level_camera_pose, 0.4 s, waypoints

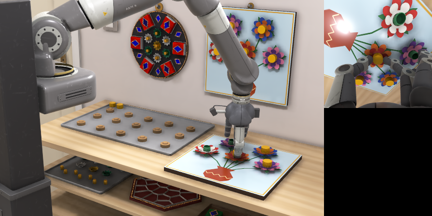R 267 668 1532, 0 100 5, 8 -5 100, 27, tips 0 -26 175, 30 112 167, 0 24 178, -30 112 167. Base. Camera 1527, 0 32 95, 100 -1 0
R567667633500600505508495600027t500500500i500500500m500500500r500500500 B500500500

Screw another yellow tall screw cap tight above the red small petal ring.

R567667633503600503581496559013t500502500m500496499r500501500 B500500501
